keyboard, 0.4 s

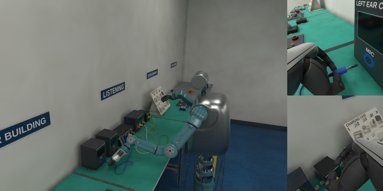R 189 624 2090, -83 55 -11, -13 0 99, 7, tips 18 31 106, 18 63 108, 6 44 74. L -217 857 1298, -48 85 20, 38 -1 93, 2, tips 18 -35 106, 18 -59 108, 7 -45 63. Base. Camera 1710, 0 26 97, 100 -1 0

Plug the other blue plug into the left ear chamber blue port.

L> a17 r3 w10 q1 j1 x2
